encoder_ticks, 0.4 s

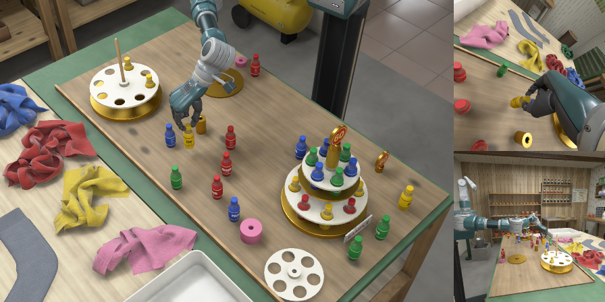R joints 84 15 -81 66 -134 84 -106, 720 -35 131, 0 0 -100, 91 -41 0, 5, tips 15 32 125, 16 60 126, 7 44 67, -10 40 59, -21 41 54. Torso joints 617. Base. Camera 1490 714 1193, -53 -42 -74, -62 78 0
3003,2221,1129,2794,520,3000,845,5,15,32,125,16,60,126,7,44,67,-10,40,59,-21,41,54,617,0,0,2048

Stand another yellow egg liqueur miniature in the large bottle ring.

3063,2306,1165,2830,572,3034,765,0,16,40,123,17,53,123,7,44,65,-10,41,58,-21,41,53,617,0,0,2048
